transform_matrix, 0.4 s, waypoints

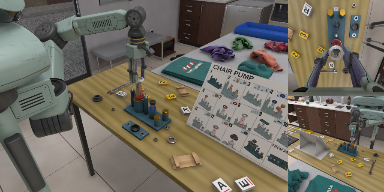R 614 8 193, 0 0 -100, -100 0 0, 44. Base. Camera 83 -575 598, 58 61 -54, 71 -70 -2
matrix: 0.004 -1.000 -0.001 0.614 -1.000 -0.004 0.001 0.008 -0.001 0.001 -1.000 0.193; gripper: 0.044
base: 0.000 0.000 0.000

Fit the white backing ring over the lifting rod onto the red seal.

matrix: 0.006 -1.000 0.001 0.612 -1.000 -0.006 -0.004 0.008 0.004 -0.001 -1.000 0.169; gripper: 0.036
